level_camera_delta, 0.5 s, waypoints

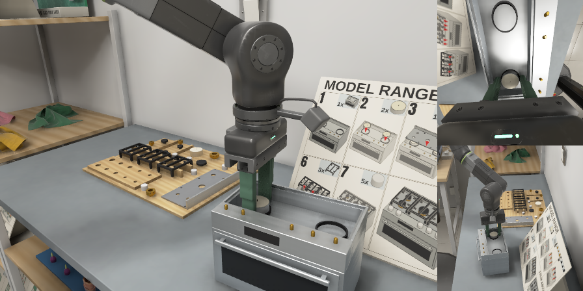R 49 272 468, 0 100 0, -55 0 -84, 43. Base. Camera 393, -1 36 93, 100 4 0

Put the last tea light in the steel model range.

R482462563500500500505 B500500500
